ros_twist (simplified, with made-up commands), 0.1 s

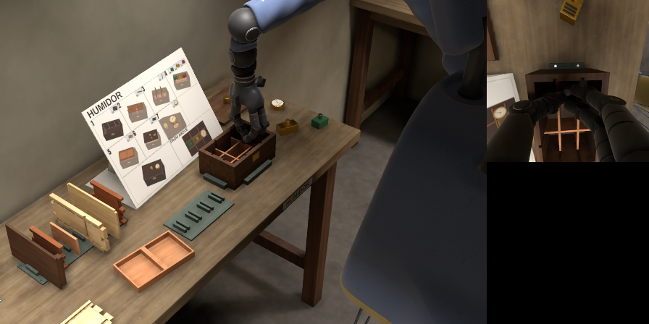R 735 -148 79, -7 -2 -100, -100 -5 7, 0, tips 0 -14 177, 15 13 178, -15 4 175. Base. Camera -328 948 1175, 55 -56 -62, -71 -70 0

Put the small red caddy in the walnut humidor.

twist: {linear: {x: 0.000, y: -0.003, z: -0.007}, angular: {x: -0.01, y: 0.03, z: 0.00}}
gripper: {position: 0.000}
thumb: {thumb_x: 0.000, thumb_y: 0.000, thumb_z: 0.000}
index: {index_x: 0.000, index_y: 0.000, index_z: 0.000}
middle: {middle_x: 0.000, middle_y: 0.000, middle_z: 0.000}
cmd_vel: {linear: {x: 0.000, y: 0.000}, angular: {z: 0.00}}
